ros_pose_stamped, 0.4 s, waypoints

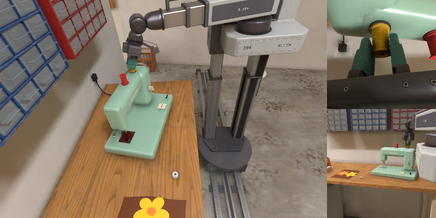R 207 -574 294, 10 -34 -93, 96 27 0, 25. Camera 968 -332 707, -73 -11 -68, -6 99 -10
pose: {position: {x: 0.2073, y: -0.5741, z: 0.2941}, orientation: {x: 0.596, y: 0.783, z: -0.109, w: 0.144}}
gripper: {position: 0.0255}

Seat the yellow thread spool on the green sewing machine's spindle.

pose: {position: {x: 0.2074, y: -0.5742, z: 0.2944}, orientation: {x: 0.596, y: 0.783, z: -0.108, w: 0.143}}
gripper: {position: 0.0505}
